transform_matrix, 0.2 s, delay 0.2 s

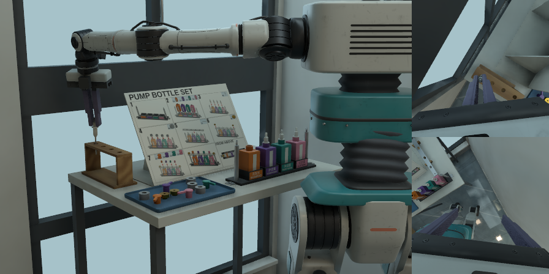R 315 -199 421, 0 0 -100, 0 -100 0, 128. L 344 761 171, 20 -4 -98, -20 -98 0, 11. Base. Camera -1287 416 465, 98 0 -21, 0 -100 0
right matrix: 1.000 -0.001 0.000 0.315 -0.001 -1.000 0.000 -0.199 0.000 0.000 -1.000 0.421; gripper: 0.128
left matrix: 0.961 -0.196 0.196 0.344 -0.192 -0.981 -0.037 0.761 0.200 -0.003 -0.980 0.171; gripper: 0.011
base: 0.000 0.000 0.000

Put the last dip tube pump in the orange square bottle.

left matrix: 0.961 -0.195 0.194 0.338 -0.191 -0.981 -0.038 0.752 0.198 0.000 -0.980 0.256; gripper: 0.000
